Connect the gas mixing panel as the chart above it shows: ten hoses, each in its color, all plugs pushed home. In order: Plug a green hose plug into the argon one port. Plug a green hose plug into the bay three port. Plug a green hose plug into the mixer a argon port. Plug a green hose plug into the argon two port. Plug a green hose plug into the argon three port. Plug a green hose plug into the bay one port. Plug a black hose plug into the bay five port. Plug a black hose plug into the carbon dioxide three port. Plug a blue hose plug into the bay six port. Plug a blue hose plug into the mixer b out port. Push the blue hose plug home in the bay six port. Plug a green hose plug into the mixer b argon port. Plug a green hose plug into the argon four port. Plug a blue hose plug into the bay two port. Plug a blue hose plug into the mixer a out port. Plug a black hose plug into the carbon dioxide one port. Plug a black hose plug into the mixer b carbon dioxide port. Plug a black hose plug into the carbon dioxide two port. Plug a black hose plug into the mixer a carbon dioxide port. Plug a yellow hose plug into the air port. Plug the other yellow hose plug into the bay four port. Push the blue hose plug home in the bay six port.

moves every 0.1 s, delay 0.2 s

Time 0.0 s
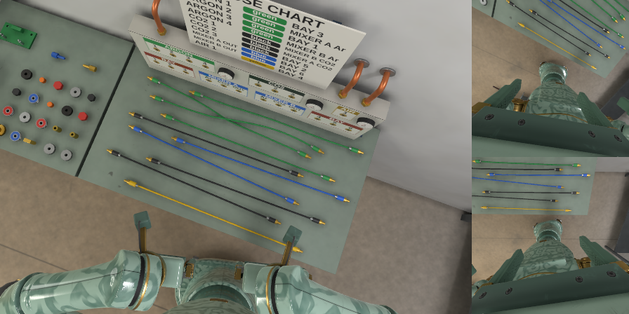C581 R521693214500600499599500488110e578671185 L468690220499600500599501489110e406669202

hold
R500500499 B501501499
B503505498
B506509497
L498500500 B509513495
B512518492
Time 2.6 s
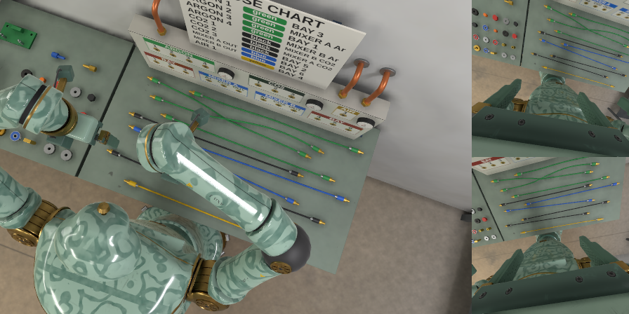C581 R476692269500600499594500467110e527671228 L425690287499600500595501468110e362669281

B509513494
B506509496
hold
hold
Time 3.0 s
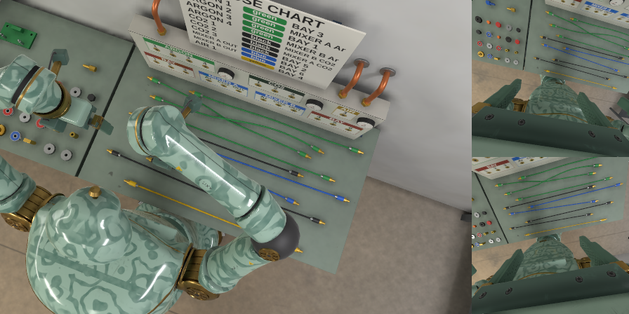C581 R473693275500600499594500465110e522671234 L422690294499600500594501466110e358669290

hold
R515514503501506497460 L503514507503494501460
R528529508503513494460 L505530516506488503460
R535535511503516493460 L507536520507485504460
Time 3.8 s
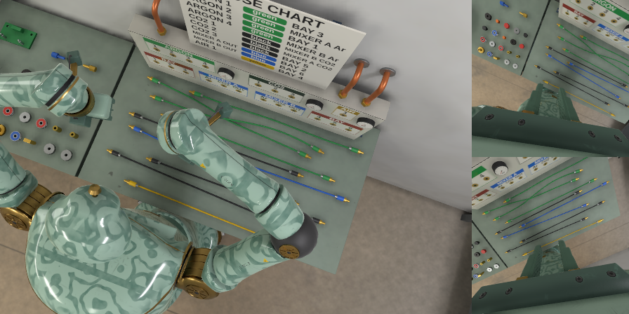C581 R489709280511599503581493442026e532678234 L425707303493599511599508489025e359675299

R535534509503516493500 L506535519507485503500
R535535508503516493500 L506535518508485503500
R535535508503516492500 L506535517508485503500
R535534508504515492500 L505535517507485503500
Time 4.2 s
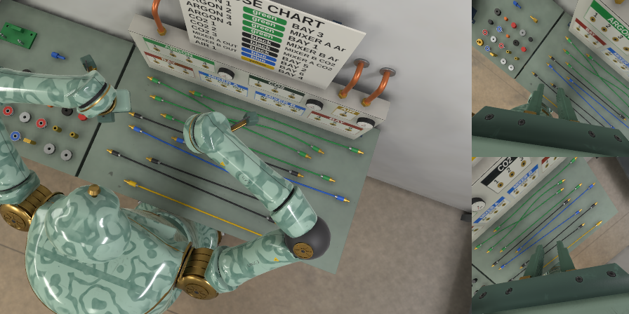C581 R504725284523597503563488424026e540685232 L428723311485597518598513513026e363680305

R535534508504515492500 L505535518507485503500e517517514
R535534508503516492500 L505535518507485503500e518519514
R535534508503516493500 L505535518507485503500
R534534508504516493500 L505535517507485503500
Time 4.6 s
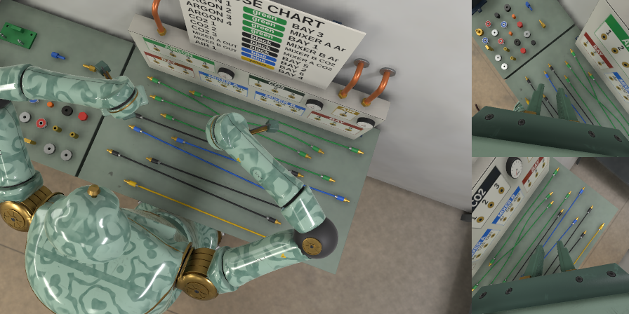C581 R520740288535594501541485410026e546693232 L430739319475594524592515537026e370687311

R535534508504516492500 L506534516508485503500
R535534508503516492500 L506534517508485503500
R535534508503516492500e506521508 L505535517507486503500
R534534508504515492500e506523508 L505535517507486503500
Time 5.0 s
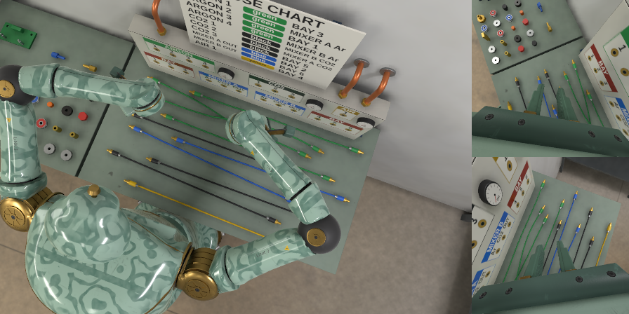C581 R535756292545589495516487402026e550701233 L433755327464589527579514559026e379695316

R534534508504515492500 L505534517507485503500
R535533507504516492500 L505534516507485503500
R534534508504516492500 L505535516508485503500
R534534508504516493500 L506535517508485503500
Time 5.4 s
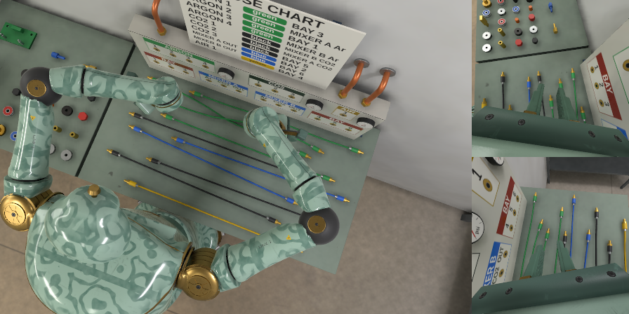C581 R551771295553584487491491401026e552710237 L435771335453584527563510577026e388704319

R534534508504516493500 L506535517507486503500
R532534507503514493500 L504535515506487503500e521533499
R529535507503512493500 L502536513506488503500
R521534505502508496500 L499536509504493501500
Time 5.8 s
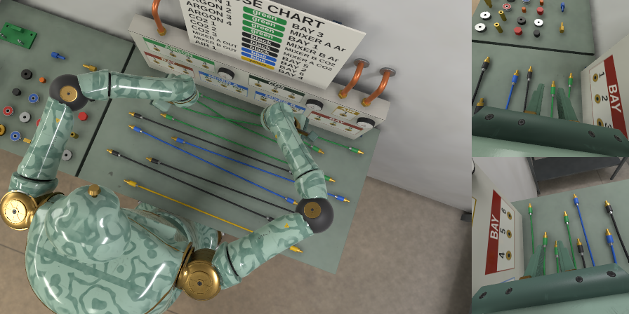C581 R566787298557579477466498406026e552720243 L438786342443579524543504590026e399716319

R513532503502503498500 L496533505502498500500
R505521502 L496522502
R501510501 L498510500
L500503500
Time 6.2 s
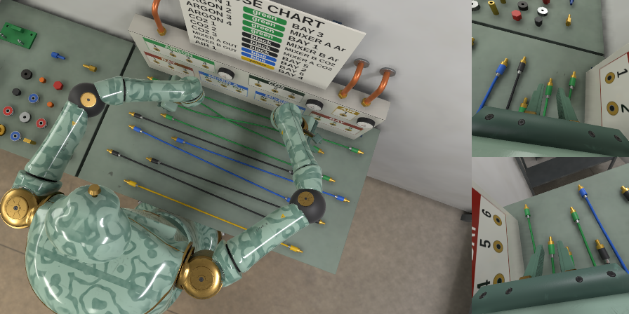C581 R574802300559576473456502410026e550731248 L437802345439576522535501594026e405730318

hold
hold
hold
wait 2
L499499499
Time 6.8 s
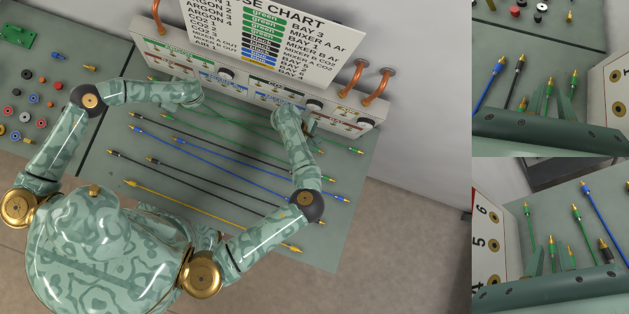C581 R574803300559576474457503410026e549732249 L437803346440577522535500594026e405732318

R499499500
hold
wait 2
R503509499 L495510502
R505518498499501500500 L492521503
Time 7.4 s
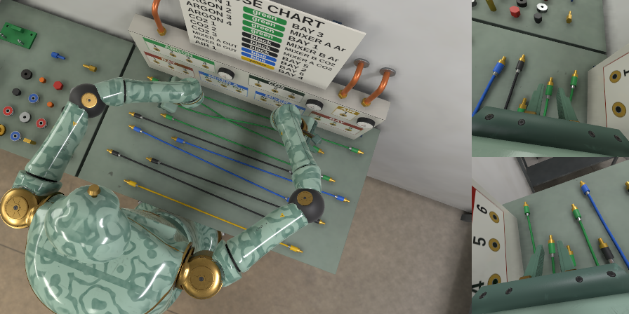C581 R574803301559576474457503410026e549732249 L437803346440577522535500594026e404731318

R503520498 L494523503
R501517499 L497518501501500500500
R500511499 L499512499
R500505500 L499506499
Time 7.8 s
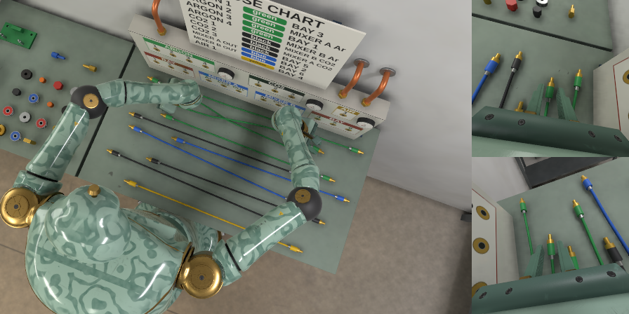C581 R576809300559576472456502410026e549736250 L435810347440577522535501594026e404736319

R500502501
L500500500
hold
hold
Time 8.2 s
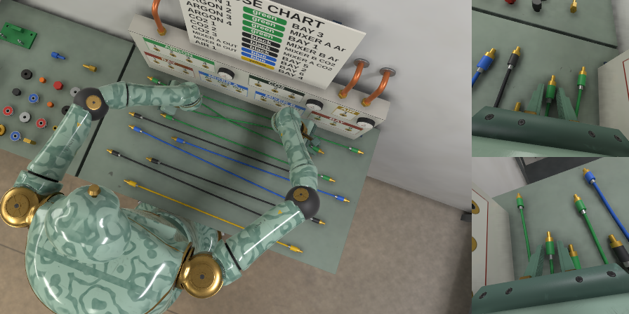C581 R576813300559576473456502410026e548739251 L434814347440576523535500594026e404739319

R500500499501500501474 L500500499500500500474
hold
R500500500500500500500
hold
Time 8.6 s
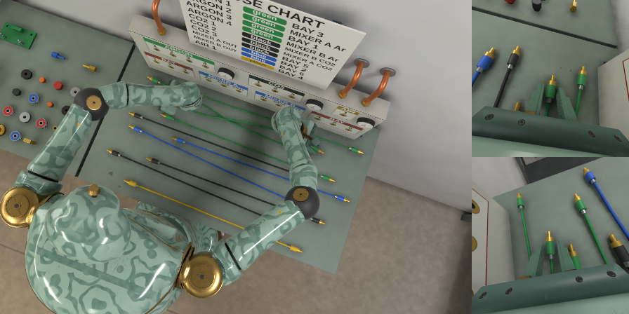C581 R576813300558577473456502410019e548739250 L435814347440576523535500594026e404739318

hold
hold
R496487495500499500500 L499487496
R493473492500498500500 L498473493500502500500
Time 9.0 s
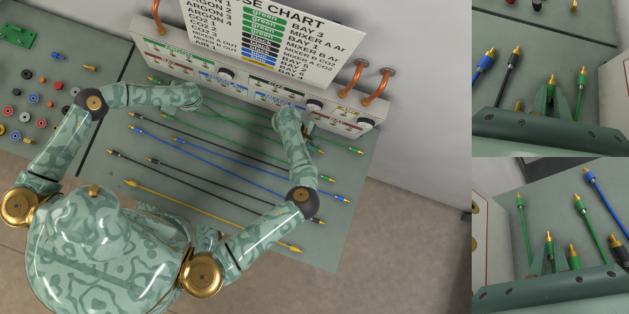C581 R576813300558577473456502410015e548739251 L435814346440576523535500594014e404739318

R489463492500493500500e511477483 L496463492500506500500e486472506
R486459495499488500500 L494459493500510500500e482468506
R485457497499484500500 L493457495499513500500e481464504
R483455498499482500500 L492455496499515501500e480462501
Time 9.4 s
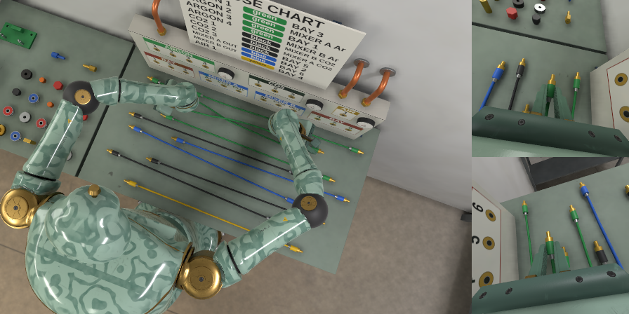C581 R572801298560577478464502407015e551732246 L434802344442577527541499591014e400731320

R482454498499482500500 L492455495500515501500
R482456498499482500500 L492456495500515500500
R479459500499482500500 L493459496500515500500
R474464503500483500500 L494464497500515500500
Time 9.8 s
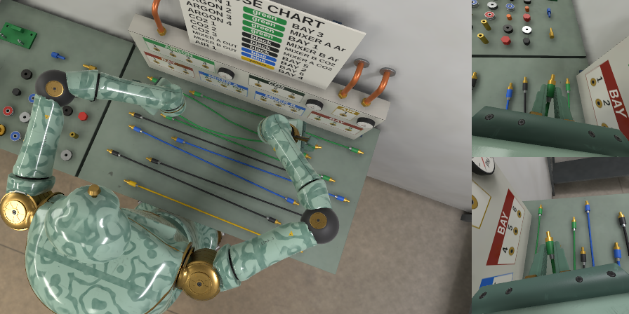C581 R565782297564577495490501400015e554720237 L430783342449576540561499579014e391715321

R467470506500483501500 L495470498500515499500
R461476509501483501500 L495475498500516499500
R455482512502483501500 L496481498500516498500
R450487514502483502500 L498486498500516498500
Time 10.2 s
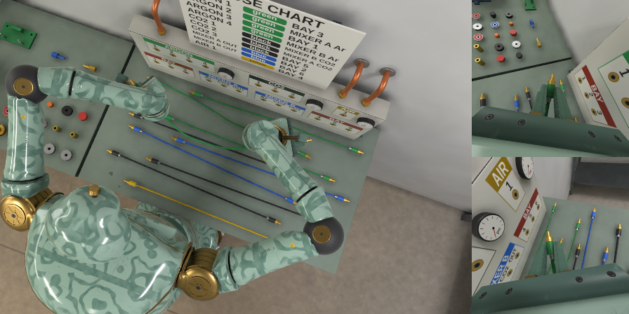C581 R552767299563577512517502401015e554711232 L428768341461577551578498563014e381702319

R447490516502484502500 L499490498501516497500
R446493517502484502500 L499491498501515497500e475501501
R444493517502484502500 L499491498500515497500
R444493516502484503500e485499525 L499491498500516497500
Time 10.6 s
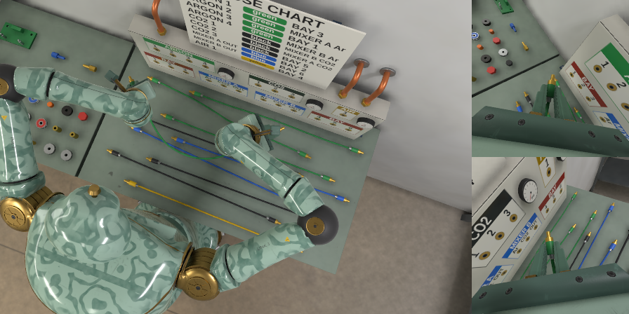C581 R530762305556577529541505409015e550706238 L427762341477577559591495541014e371697318

R444493516502483503500 L499491497501516497500
R444493516503483503500 L499491497501516497500
R444493516503484503500 L499491498500516497500
R444492517502484502500 L499491497500516497500
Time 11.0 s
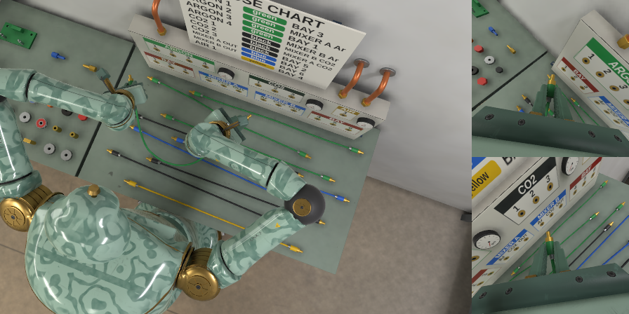C581 R506759313545578544562509422015e543705249 L427758340496578563598491518014e360698317

R444492516502484502500 L499491497501515497500
R443493515503483503500e476503523 L499491497501515497500
R443493516503483503500e475506523 L499491496500516497500
R444493516503484502500e474506522 L500492496500516497500
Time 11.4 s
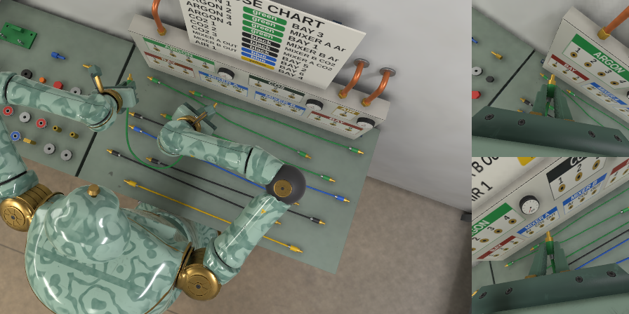C581 R482756320531577556578513439015e532703260 L426754339514577562599486494014e348700316

R449498515502485503500e477508519 L501493498501515497500
R459506515502487503500e482512516 L501496501500512497500
R475520515503491504500 L505502505499508496500
R489534516503495505500 L507508510499505496500
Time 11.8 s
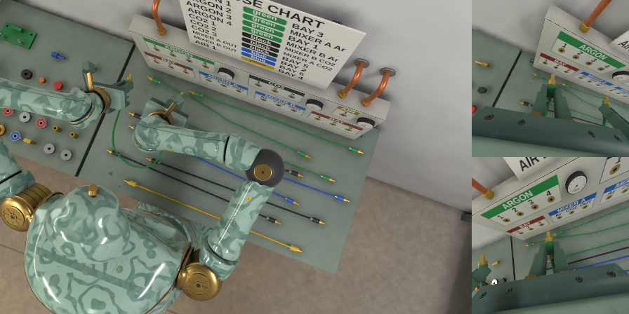C581 R459754326514576563590517459015e521705269 L426751338531575558594482472015e337705313

R499542518502498504500 L510510513499502496500
R503546519501499503500e503528506 L510512515499500497500
R502545520501500503500e498524506 L510512517500500498500
R500543522501500502500e493520507 L511512518500500498500
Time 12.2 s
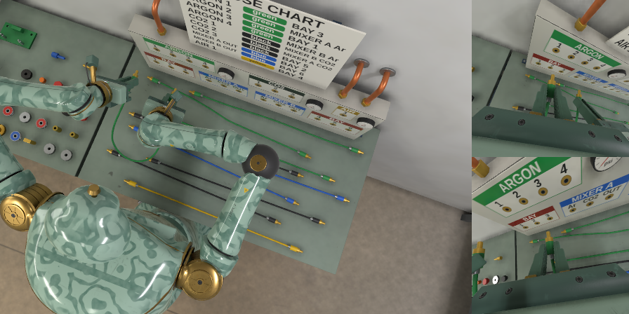C581 R455770334506575566591523466015e519716274 L430755343539575554591476466015e335710314

R498538523501500501500e489519508 L512514517
R497534524e488522508 L514516517500500499500
R500524522 L513513516
R502514519 L511510514
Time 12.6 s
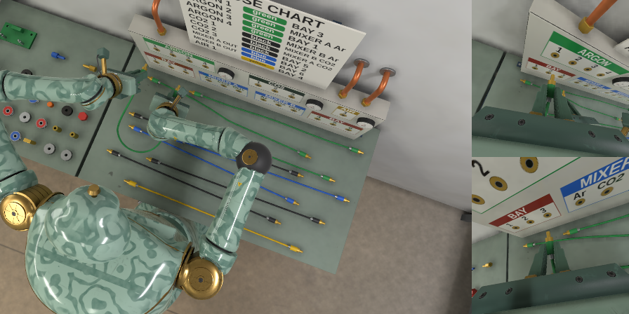C581 R454788344504574567591525466015e516725277 L435761351541574553591475466015e339714317

R502506512 L507505509
R501502505 L503501504
L500499501
hold
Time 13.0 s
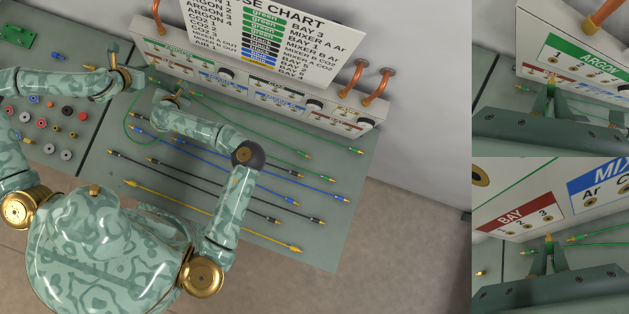C581 R455793351504574567591525466015e512731279 L439765356541574553590474466015e344717320

hold
hold
hold
hold
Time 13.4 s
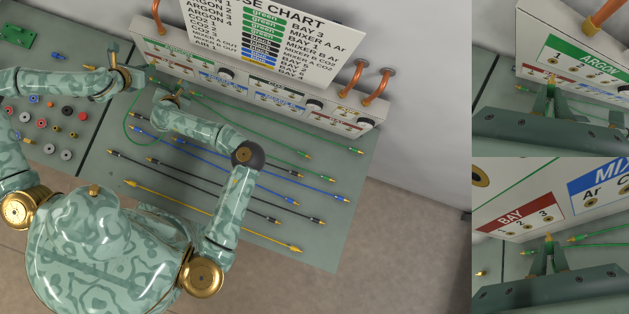C581 R455793351504574567591526466015e512732279 L439765356541574553590474466015e344717320

hold
hold
R504500503500499501500 L499500505
R508500506 L499500510
R508500508 L501500511500501500500
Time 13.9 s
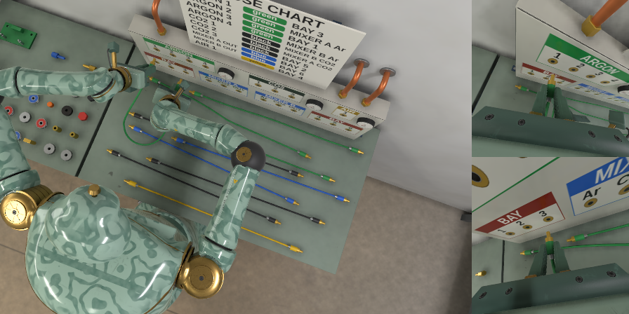C581 R455793351504574567591526466015e512732279 L439765356541574553590474466015e344717320

R505500508500499500500 L502499510
R503500508 L502499509
R503499508 L503499508
R503499507 L503499507
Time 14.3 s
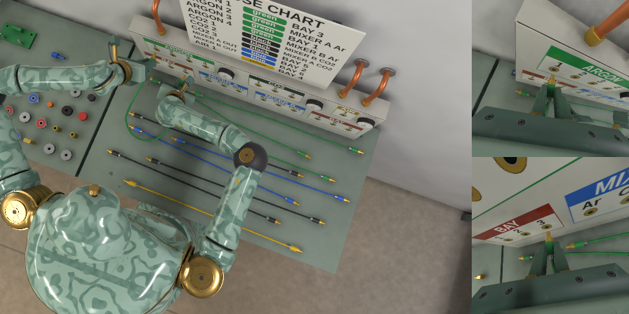C581 R458794355503574567591526468015e514733279 L440765362541574553590474466015e345718320

R502499505 L502499506
R502499505 L502499505
R503499506 L502499505
hold
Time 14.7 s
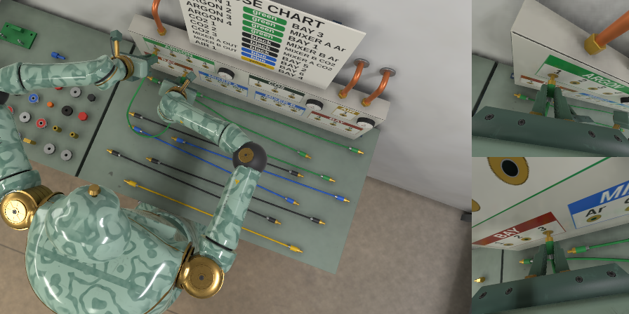C581 R459794358502574567591526468015e513733279 L441766365542574553590474465015e346718321

R502500504 L501499504
hold
hold
hold
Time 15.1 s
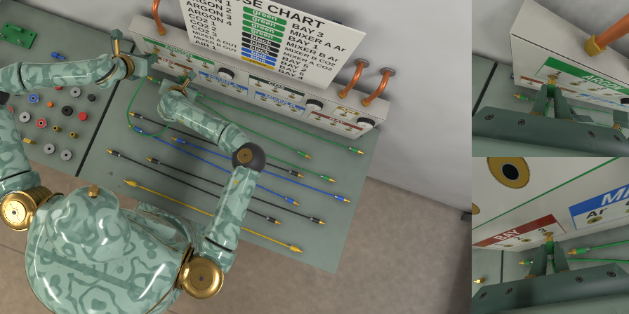C581 R459793359502574567591526468015e513734279 L441765365541575552590474466015e347718321

R503499505 L502499506
R505500509 L504499509
R506500513 L505499513
R507500515 L505499515
